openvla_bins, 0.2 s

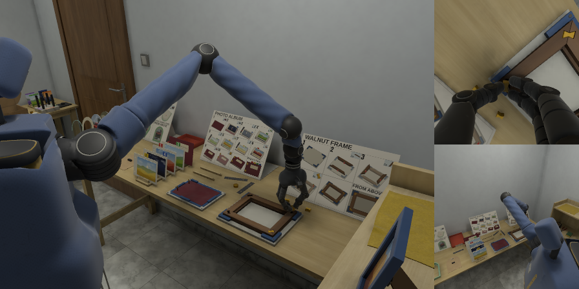R 313 252 1385, 8 90 42, -99 11 -5, 7, tips 0 -16 177, 15 14 177, -15 13 178. Base. Camera 874, -4 -91 -41

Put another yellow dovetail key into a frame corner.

126 133 131 125 127 132 0 128 128 128 128 128 128 128 128 128 128 128 128
